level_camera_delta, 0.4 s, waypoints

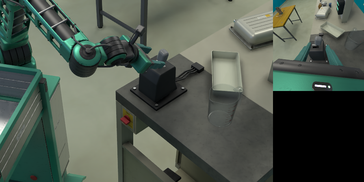R 69 970 1218, 49 60 64, 62 29 -73, 62. Camera 2055, 1 68 73, 100 -1 0

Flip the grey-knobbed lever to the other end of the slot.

R507494507498497497500
